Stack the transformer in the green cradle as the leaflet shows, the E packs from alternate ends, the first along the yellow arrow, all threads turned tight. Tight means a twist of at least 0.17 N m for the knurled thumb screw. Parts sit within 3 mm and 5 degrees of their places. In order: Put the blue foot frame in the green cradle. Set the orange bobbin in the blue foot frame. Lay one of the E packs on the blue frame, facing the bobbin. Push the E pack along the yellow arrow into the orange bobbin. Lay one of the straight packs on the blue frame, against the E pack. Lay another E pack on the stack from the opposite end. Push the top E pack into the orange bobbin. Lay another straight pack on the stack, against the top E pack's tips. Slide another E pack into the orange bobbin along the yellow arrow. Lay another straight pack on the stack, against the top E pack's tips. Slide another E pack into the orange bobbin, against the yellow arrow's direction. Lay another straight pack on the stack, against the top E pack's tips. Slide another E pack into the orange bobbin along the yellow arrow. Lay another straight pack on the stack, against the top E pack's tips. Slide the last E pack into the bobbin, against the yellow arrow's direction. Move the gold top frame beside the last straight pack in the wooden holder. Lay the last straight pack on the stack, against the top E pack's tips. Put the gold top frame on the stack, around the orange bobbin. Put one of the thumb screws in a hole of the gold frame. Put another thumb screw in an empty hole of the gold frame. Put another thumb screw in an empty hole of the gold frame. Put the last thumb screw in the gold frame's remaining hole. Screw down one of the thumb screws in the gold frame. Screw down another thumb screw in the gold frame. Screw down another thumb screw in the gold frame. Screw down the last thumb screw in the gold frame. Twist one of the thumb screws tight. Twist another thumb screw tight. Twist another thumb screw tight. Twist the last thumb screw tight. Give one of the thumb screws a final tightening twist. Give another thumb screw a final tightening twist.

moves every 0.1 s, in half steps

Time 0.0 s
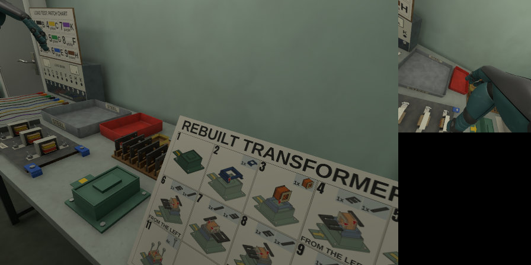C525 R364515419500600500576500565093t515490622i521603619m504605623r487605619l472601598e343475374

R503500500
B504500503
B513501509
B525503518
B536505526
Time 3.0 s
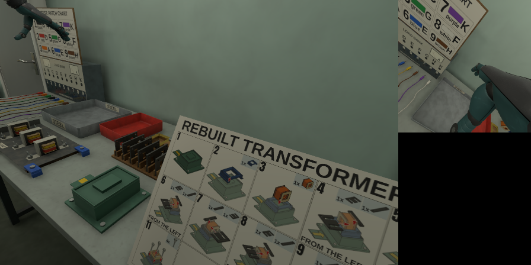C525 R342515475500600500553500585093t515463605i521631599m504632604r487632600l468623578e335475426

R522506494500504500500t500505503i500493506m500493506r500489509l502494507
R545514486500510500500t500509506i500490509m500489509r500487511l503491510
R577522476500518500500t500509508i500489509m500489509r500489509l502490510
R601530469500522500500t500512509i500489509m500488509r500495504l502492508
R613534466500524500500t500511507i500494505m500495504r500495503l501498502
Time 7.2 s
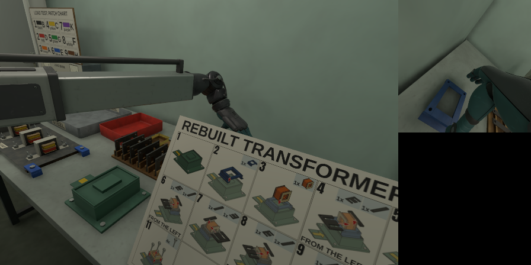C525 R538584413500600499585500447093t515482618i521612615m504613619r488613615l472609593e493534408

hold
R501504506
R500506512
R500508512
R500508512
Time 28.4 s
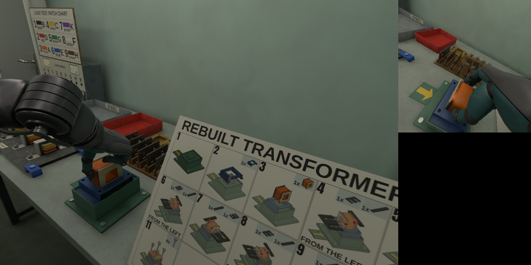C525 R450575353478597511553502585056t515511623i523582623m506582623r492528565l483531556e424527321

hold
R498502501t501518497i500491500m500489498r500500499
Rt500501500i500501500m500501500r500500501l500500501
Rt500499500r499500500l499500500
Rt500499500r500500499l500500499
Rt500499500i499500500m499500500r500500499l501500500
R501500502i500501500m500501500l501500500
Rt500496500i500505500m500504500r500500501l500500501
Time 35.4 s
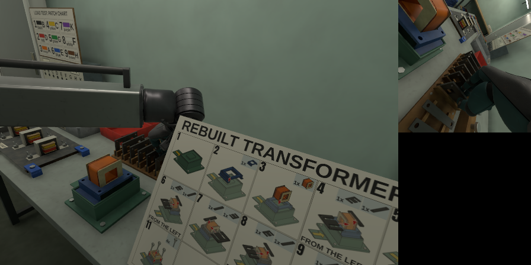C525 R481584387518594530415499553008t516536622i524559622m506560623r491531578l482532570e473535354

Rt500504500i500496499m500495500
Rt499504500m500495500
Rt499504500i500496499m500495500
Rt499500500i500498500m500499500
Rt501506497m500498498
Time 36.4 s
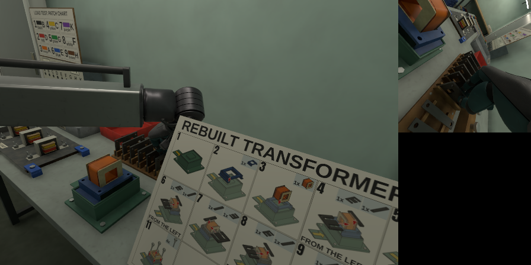C525 R481583387518594530415499553000t515540622i523555621m506555623r491530574l483531565e473535355

R498470501r500499496
R497450502497500499500r500499496l501499496
R489432509497500495500r500499496l501500497
R475424520494500490500
R449436536487500480500r500499496l500501498
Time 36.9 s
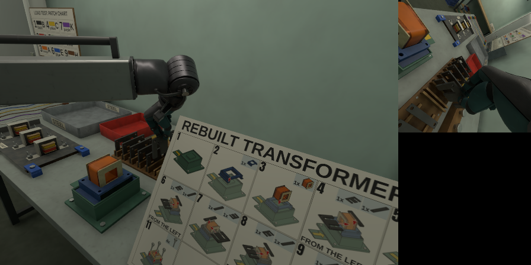C525 R477567390524594526415507553000t515539622i523555621m506555623r492529569l484530560e468521357

R429456553482500471500
R416476566478498464500r500500496l500501498
R409492570475498459500
R408498573475500459500
R409498573475500459500r500500497
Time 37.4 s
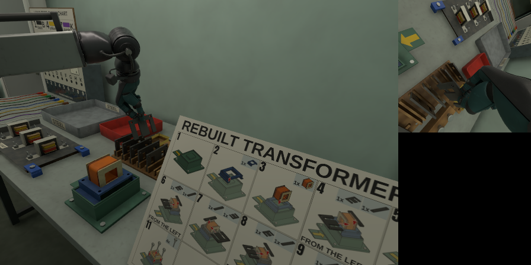C525 R454563408556582506425548546000t515539622i523555621m506555623r492528566l483531557e430511380

R409498573475498459500
R409498573475498459500
R409500573474500457500
R409502573476498456500
R410500572475498459500
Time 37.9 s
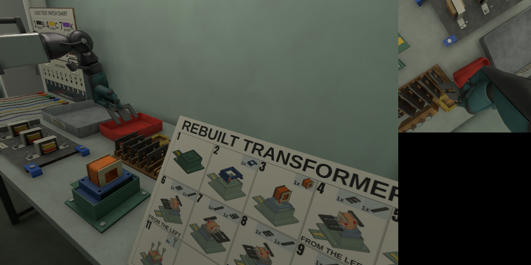C525 R429562427585552489452583529000t515539622i523555621m506554623r492528565l483531557e389514406

R414500570475500459500
R417502567476498461500
R423502562478498464500
R444502546483500473500
R466500528490500483500
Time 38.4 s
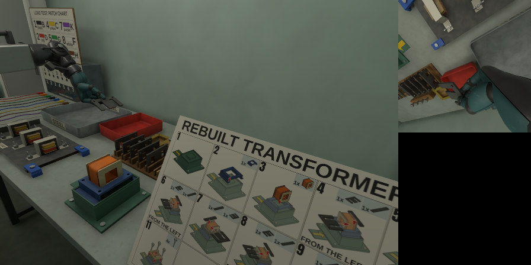C525 R409561443597519483482598510000t516539622i523555621m506554623r492528565l483531557e359524427

R485500514495500491500
hold
hold
hold
hold
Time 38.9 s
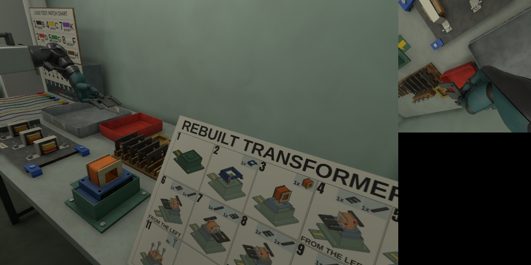C525 R408561444597517482485598509000t516539622i523555621m506554623r492528565l483531557e356526430

hold
R503500498
R505500497
Rt500515493i500495498m499493496r500501498
hold
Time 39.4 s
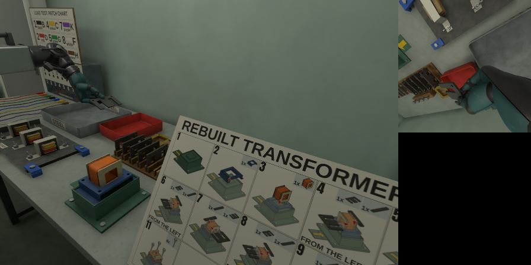C525 R408561443597517482484598509000t515539622i523555621m506554623r492528565l483531557e356526429

hold
B498498500
B493493500
B486485500
B480477500
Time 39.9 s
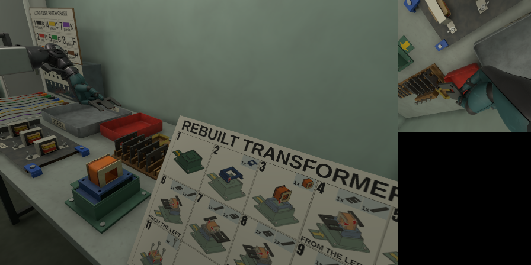C525 R410561438597517482484598509000t515539622i524555621m505554622r492529564l483531557e358526425

B474471500
B468465500
B463461500
B461458500
B460456500
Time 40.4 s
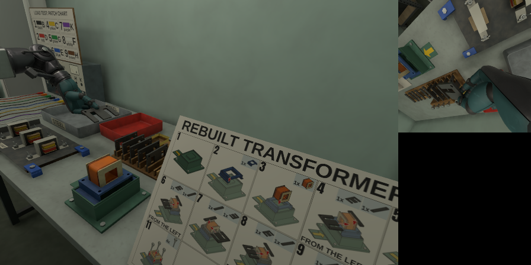C525 R417561410597517482484598509000t515539622i524555621m505554622r492529564l483531557e365526399

B460455501
B461457501
B463460500
B466464500
B471469500
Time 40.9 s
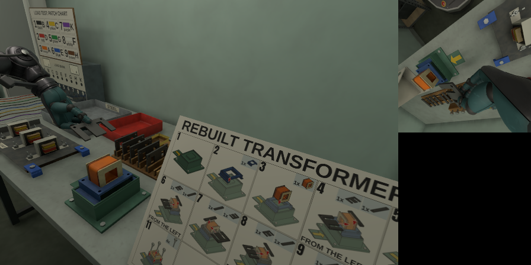C525 R425561380597517483484598509000t515539622i524555621m505554622r492529564l483531557e373526369

B478475500
B484482500
B491491500
hold
hold
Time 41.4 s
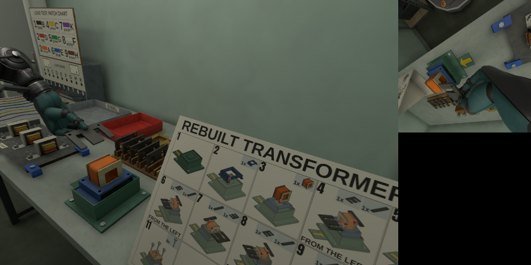C525 R428561372597517483484598509000t515539622i524555621m505554622r492529564l483531557e376526358

hold
hold
hold
hold
R501510497498502497500t502515493i498494498m500494497
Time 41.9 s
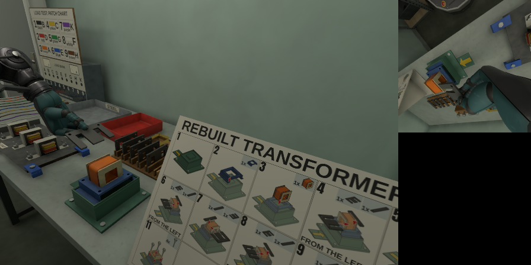C525 R428561372597517482485598509000t515539622i524555621m505554622r492529564l483531557e376526358

R498522492495502491500
R494540487493504485500
R491554482490506480500
R493558481491506485500
R497552483494504490500
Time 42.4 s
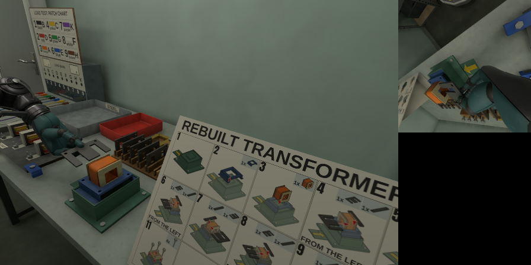C525 R426573368597501477499600502000t516540621i523556621m506554622r492529564l483531557e371541358

R502538487
R502522492t500514494i499492497
hold
R502502499
hold
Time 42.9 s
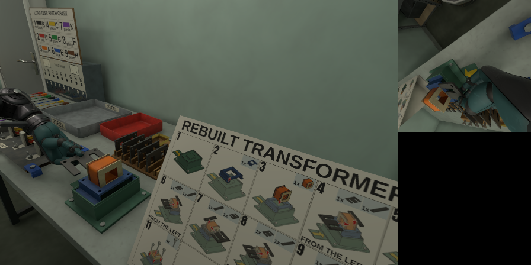C525 R426578366597500477500600501000t515539622i524555621m506555622r492529564l483531557e370546357

hold
R507502496
R512504493
R517506490500498500500
R522506489
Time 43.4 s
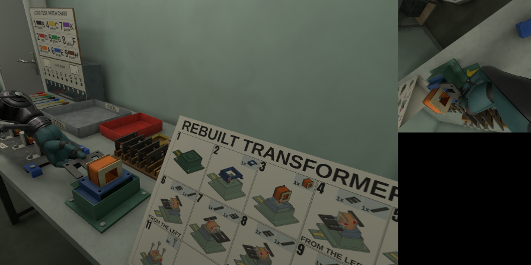C525 R428579365597500478500600501000t515539622i524555621m506555622r492529564l483531557e372547356

R522504489
R517504490
R514506492
R510506494
R510508494
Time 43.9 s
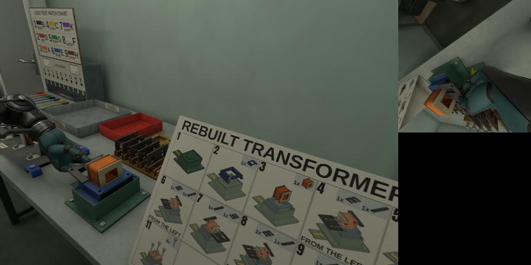C525 R432580362597500478500600501000t515539622i524555621m506555622r492529564l483531557e375548353

R513508494
R515506493
R516504492
R515504493
R511502495t502515494i498493498
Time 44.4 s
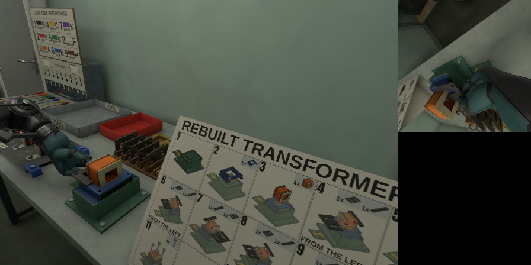C525 R436582360597500478500600501000t515540621i524555621m506555622r492529564l483531557e378550352

hold
R503500498
hold
hold
Rt502511496i499495498m500494498
Rt501504499i500498500m500498500r500500499
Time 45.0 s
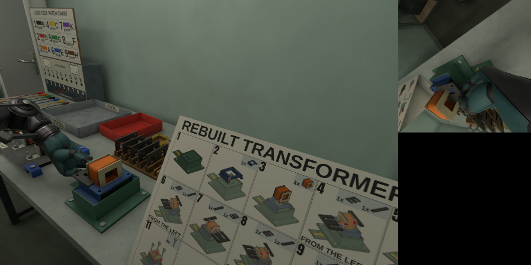C525 R436582360597500478500600501000t515540622i524555621m506555623r492529564l483531557e379550351

Rt500499500i500501500m500501500r500500501l501500500
Rr499500500l499500500
Rm500501499r500500499l499500500
Rt500499499i500501500m500501499r500500499l500500501
Rt500497500i500503501m500503500l501500500
Rt500493500i500508502m500506500r500500503l501500504
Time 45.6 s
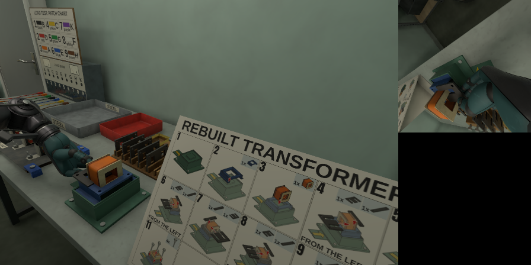C525 R436582360597500478500600501007t515536622i524558622m506559622r492529565l483531557e379550351

Rt500490500i500510501m500510500l500500504
Rt500489500i500513501m500511500r499501509l500501509
Rt500488500i500513500m500512500l500500505
Rt500488500i500515500m500512500r499501504l500501508
Rt500488500i500521499m500512500r500501503l500501506
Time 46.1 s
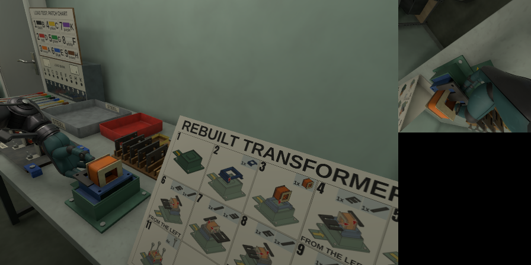C525 R436582360597500478500600501036t515520622i523566622m506576623r491530574l482531566e378550351

Rt500488500i500527498m500512500r500501503l500501506
Ri500531498m500508500r500501503
Ri500533498
Ri501529497
Ri501530497
Ri502532496
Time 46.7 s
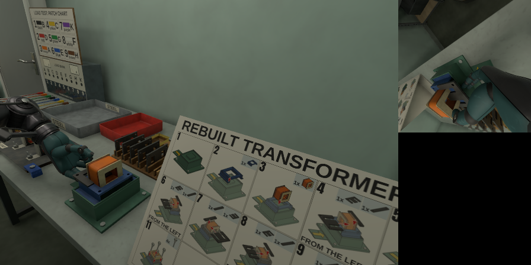C525 R436581360597500478500600501055t515510622i522575622m506585623r491531578l482532570e378549352

R506508501i502533496
Ri502534495
R500510504i502535494
R494510509i502536493
R482506513504500500500i501516496
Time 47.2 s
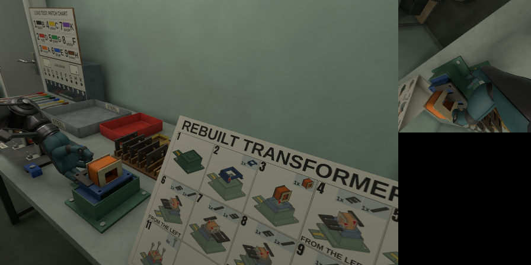C525 R434582361597500477500600501072t515510622i524608617m506585623r491531578l482532570e378550352

R474500516512504497500i500485504
R479500515532512495500i499478506
R489500513551520492500i499481504
R498500508566526490500
R501498506576530486500
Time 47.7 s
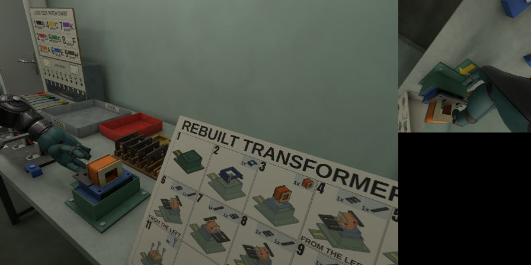C525 R430582364592506462512589543060t515510622i523585623m506585623r491531578l482532570e373549351

R504498502582530485500
R504498502584530484500
R504498502582532485500
R506498501580530486500
R508498498570526488500
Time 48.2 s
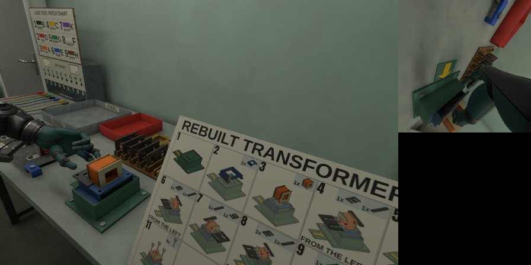C525 R430582364581530449541532585060t515510622i523585623m506585623r491531578l482532570e371550344

R511500495555522490500
R516502492534514494500
R520502487514504496500
R520500487503500498500
R518500491
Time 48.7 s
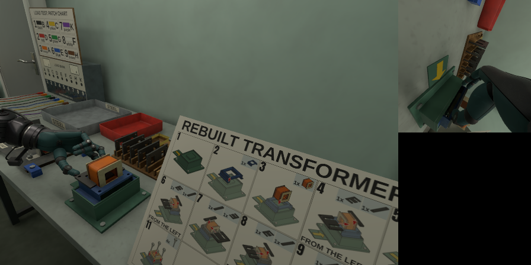C525 R434582362578537450550511586060t515510622i523585623m506585623r491531578l482532570e373552339

R515500493
R511500495
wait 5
R500502500
hold
R501500502
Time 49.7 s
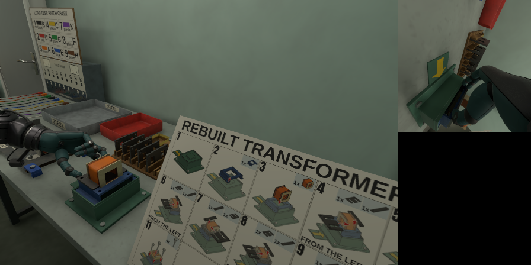C525 R436582361578537450550511586060t515510622i523585623m506585623r491531578l482532570e375552339

hold
hold
hold
R504500500
R506500499
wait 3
R503502498
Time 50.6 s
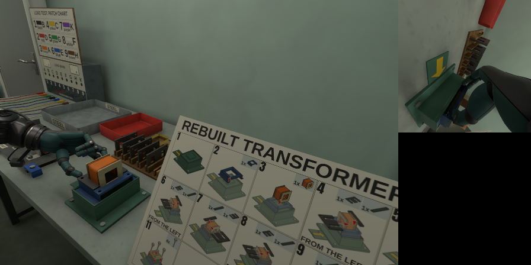C525 R436582361578537450550511586060t515510622i523585623m506585623r491531578l482532570e375552338

R505502497500498500500
R506500499
hold
hold
hold
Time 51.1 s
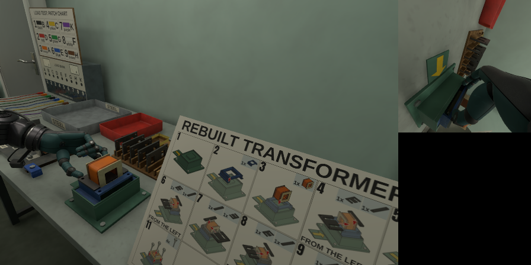C525 R437582360579537451549511587060t515510622i523585623m506585623r491531578l482532570e375552338

R495498503t500496500i500505500m500504500
R489492509t500492500i500508499m500508500
R486470516502500503500t500489500i500510498m500511500
R488448519505500509500t500488500i500510498m500512500
R513430520511500519500t500488500i500510497m500511500
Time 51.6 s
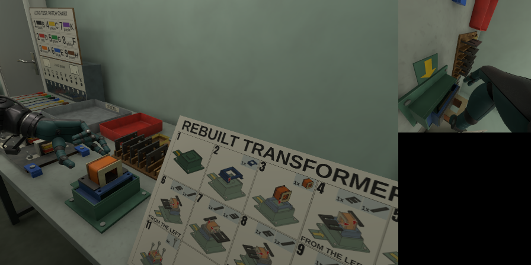C525 R434574364577543452548511587084t515498622i523597621m506598623r491531578l482532570e374545340

R544424522518500529500t500490500i500509497m500509500
R576442524522500536500
R598466529526500538500
R611482533527500540500
R616494532528500542500
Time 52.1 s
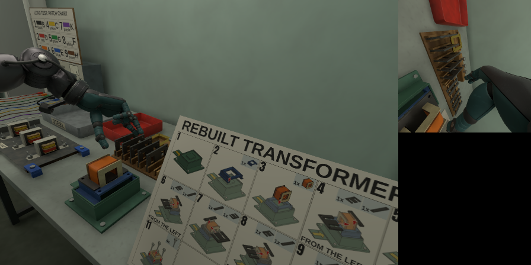C525 R457563372554576465545508589093t515490622i523604619m506605623r491531578l482532570e401523343

R613506532528500542500
R607520529528500542500
R595546524528500542500
R580572519528500542500
R566588516527502540500
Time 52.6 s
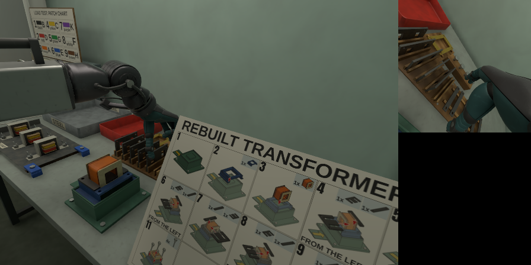C525 R482575380519597488543503590093t515490622i523604619m506605623r491531578l482532570e441524343

R558590514525502536500
R541572510519500528500
R525548506511500519500
R510524501505500509500
hold
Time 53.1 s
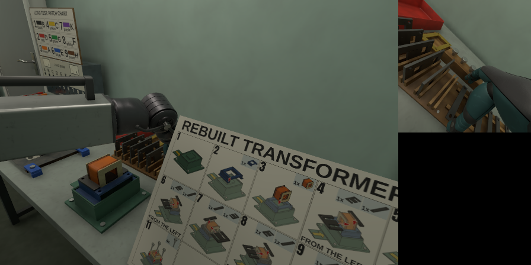C525 R489589382500600500543500590093t515490622i523604619m506605623r491531578l482532570e460537340

R500502500
hold
hold
R500506500
R500512500
R500520500
